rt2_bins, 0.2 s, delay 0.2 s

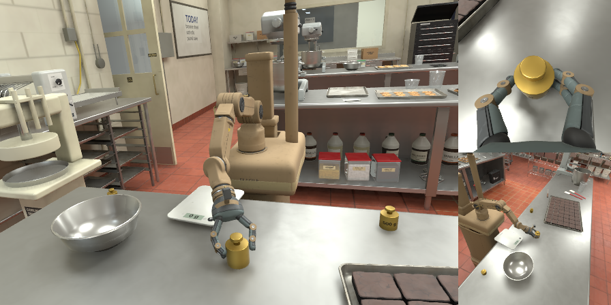R 603 93 33, 71 42 -57, 50 -86 0, 52, tips 0 -35 122, 10 31 123, -10 31 123. Camera 1150 284 464, -89 -31 -33, -30 95 -8

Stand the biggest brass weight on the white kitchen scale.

0 128 128 128 128 128 128 175 128 132 127 128 119 127 128 119 127
